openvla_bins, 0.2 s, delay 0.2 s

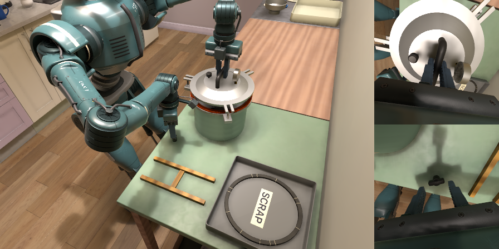R -54 18 934, 5 72 69, 6 69 -72, 50. L 123 -179 865, 5 71 70, 90 27 -34, 14. Base. Camera 1486, -5 -71 -70

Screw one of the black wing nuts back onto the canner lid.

128 128 128 128 128 128 117 129 131 131 128 128 128 0 128 128 128
